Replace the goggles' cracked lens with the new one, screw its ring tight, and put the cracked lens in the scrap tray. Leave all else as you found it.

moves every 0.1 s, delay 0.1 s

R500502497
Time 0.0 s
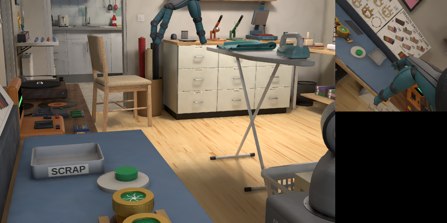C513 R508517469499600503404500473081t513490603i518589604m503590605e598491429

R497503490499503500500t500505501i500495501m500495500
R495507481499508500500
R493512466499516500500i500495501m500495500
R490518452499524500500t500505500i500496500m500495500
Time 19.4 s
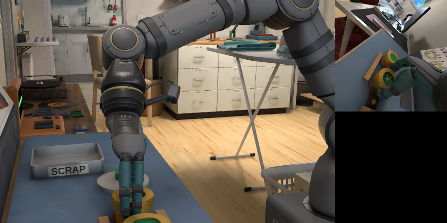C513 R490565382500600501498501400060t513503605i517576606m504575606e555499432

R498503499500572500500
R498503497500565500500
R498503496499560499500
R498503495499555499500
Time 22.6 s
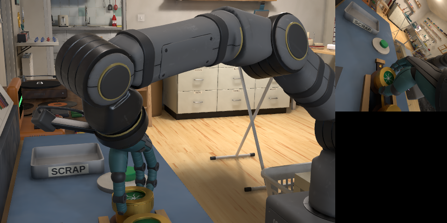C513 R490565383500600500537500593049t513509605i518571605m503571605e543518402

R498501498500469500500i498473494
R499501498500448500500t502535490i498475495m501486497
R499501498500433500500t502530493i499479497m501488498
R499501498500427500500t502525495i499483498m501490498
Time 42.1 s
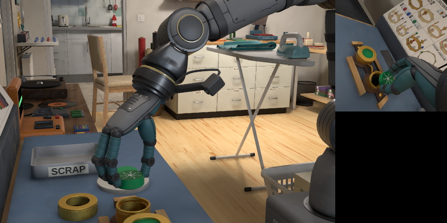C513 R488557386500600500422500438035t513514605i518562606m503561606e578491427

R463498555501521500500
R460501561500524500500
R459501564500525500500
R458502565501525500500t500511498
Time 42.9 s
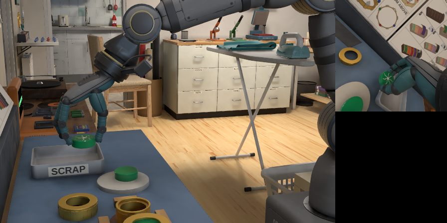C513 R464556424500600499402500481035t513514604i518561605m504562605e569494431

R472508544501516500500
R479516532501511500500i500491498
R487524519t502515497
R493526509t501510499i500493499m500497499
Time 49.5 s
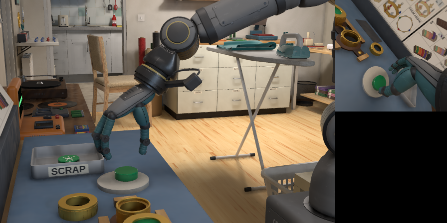C513 R483562421500600500408500461050t513508605i518571606m503571605e583491429

R499523499
R500520498
R500516498
R500511498
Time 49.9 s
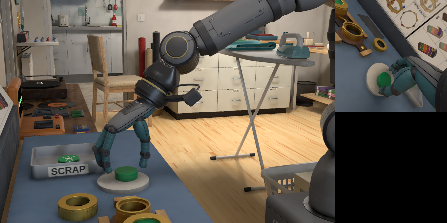C513 R483569422500600500408500461050t513508605i518571606m503571605e580491430

hold
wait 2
R499501497
hold
hold
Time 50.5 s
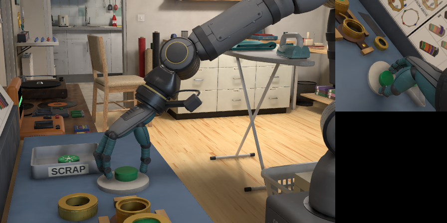C513 R483570422500600500408500461050t513508605i518571606m503571605e580491430

Rt500505500i500495500m500494500
Rt500510500i500489500m500489500
Rt500503500i500498500m500499500
Rt500508499i500495499m500498499
Rt500500499m500499499
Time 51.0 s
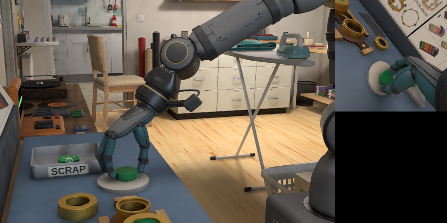C513 R483570422500600500408500461039t513513605i518565606m503565606e579491430

Rt500506499i500493499m500495499
Rt501510499i499491499m500494500
Rt501514498i499491499
R499496497
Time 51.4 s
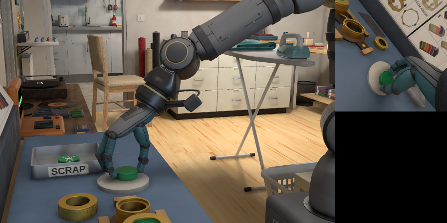C513 R483570422500600500408500461035t513514605i518563605m503562605e579491430

R499487497t501515497i500490498m501495499
R499476497501498499500
R499467496501496499500
R500466491500493499500
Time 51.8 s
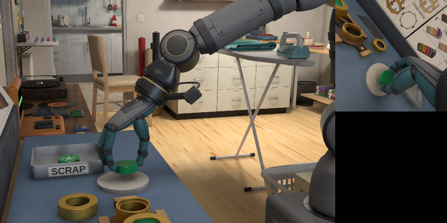C513 R483566422500600500408500461035t513515604i518562605m504562605e581491430

R502471483500492499500
R504481470500491499500
R506490454500489499500
R508497441500487499500
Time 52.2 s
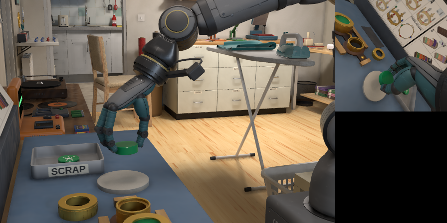C513 R484557417500600500412500453035t513515604i518562605m504562605e583491429

R509500432500485499500
R510502430500485499500
R509503434500487500500
R507505443500490500500
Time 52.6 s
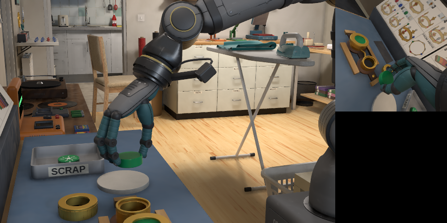C513 R487556397500600500420500440035t513515604i518562605m504562605e582491428

R505509453
R503514466
R502520478t502514497m500494498
R501520488501500499500
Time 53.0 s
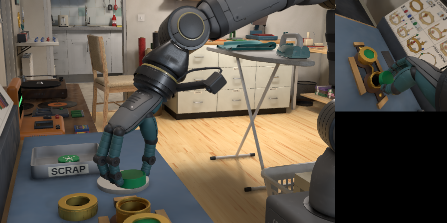C513 R489558384500600500424500434035t513515604i518562605m504562605e578491427

hold
R499509496
hold
hold
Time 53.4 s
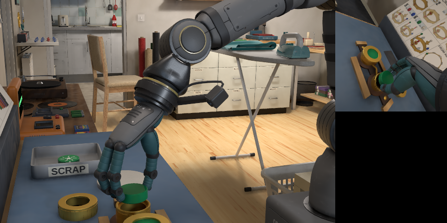C513 R490562382500600500425500434035t513515604i518562605m504562605e576492427

Rt501512499i499492499m500496499
Rt501510499i499493499
hold
hold
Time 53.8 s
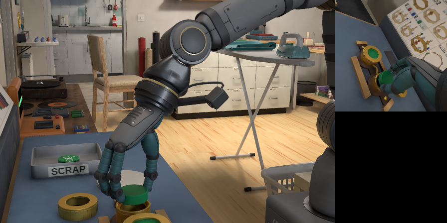C513 R490562382500600500425500434035t513514605i518562605m503562605e576492427

hold
hold
R499501498
hold
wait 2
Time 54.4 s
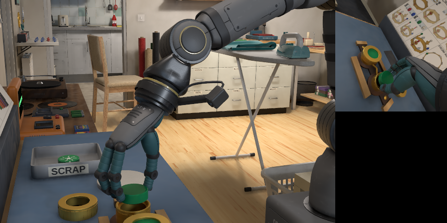C513 R490562383500600500425500434035t514514605i518562605m503562605e576492427

hold
R498505498
R498508498t499511498
R498511498
R498511498
R498510497
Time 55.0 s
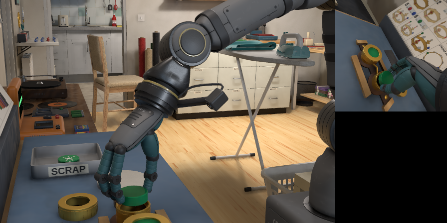C513 R490563383500600500425500434035t513514605i518562605m503562605e576492427

R498509497
hold
hold
Rt501512498i500492499
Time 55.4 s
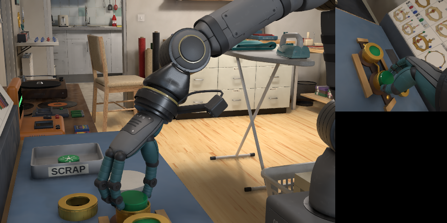C513 R490565383500600500425500434035t512514604i518562605m503562605e575492427

Rt501513498m500495499
Rt501515497i500490498
hold
hold
R499503497t501514497i499491498
R499503496
hold
R499504496
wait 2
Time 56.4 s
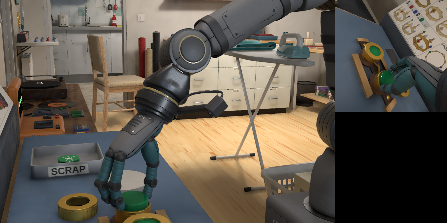C513 R490565383500600500425500434034t513514604i518562605m503561605e575492427

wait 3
R500503496
hold
hold
R499504496
R499504496
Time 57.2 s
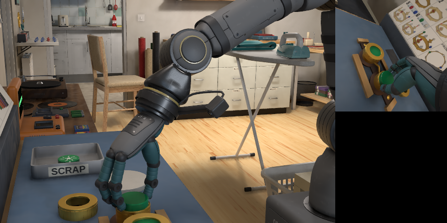C513 R490565382500600500425500434034t513514604i518562605m503561605e575492427

hold
hold
hold
hold
R499502497
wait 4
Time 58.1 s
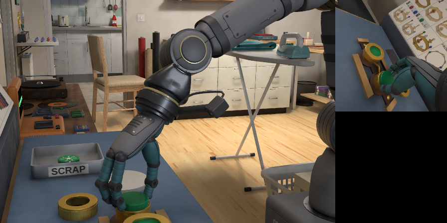C513 R490565382500600500425500434035t513514604i518562605m503561605e575492427

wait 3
Rt500510499i499494499m501496499
Rt500503500i500498500m500499500
Rt500499500i500501500m500501500
Rt500499500i500501500m500502500
Rt500498500i500502500m500502500
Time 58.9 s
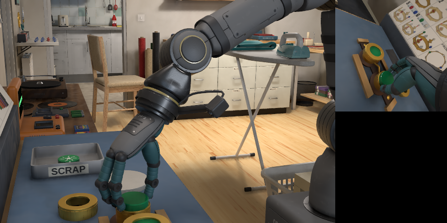C513 R490565382500600500425500434037t513513604i518563606m503562605e575492427

Rt500498500i500502500m500503500
Rt500494500i500507500m500507500
Rt500490500i500512500m500512500
Rt500489500i500513500m500513500
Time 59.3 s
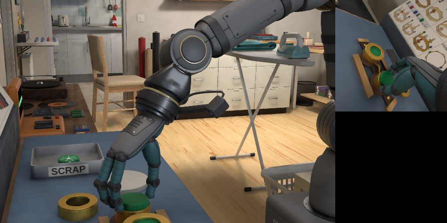C513 R490566382500600500425500434046t512509604i518568606m503567605e575492427

hold
Rm501505500
hold
hold
hold
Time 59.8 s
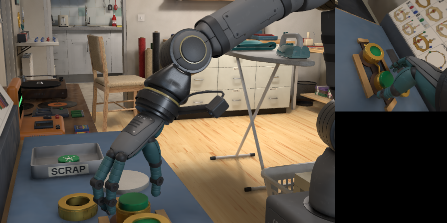C513 R490565382500600500425500434067t512499604i518579606m504579605e575492427

R499495497
R498488498501498499500
R494482500501492499500
R487481503500484500500
R476486509500474500500
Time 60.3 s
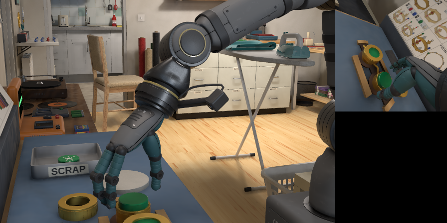C513 R490562383500600500426500433067t512499604i518579606m504579605e576492427

R465492515500466500500
R457497518500461500500
R455501520500459500500
R460505518500463500500
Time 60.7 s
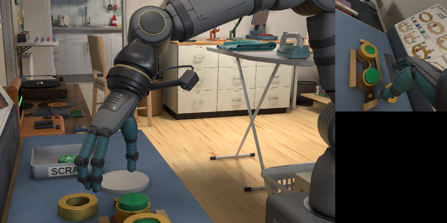C513 R481558386500600500450500413067t512499604i518579606m504579605e565495429

R467510516500468500500
R478516511500476500500
R487519506500483500500
R494516502500490500500
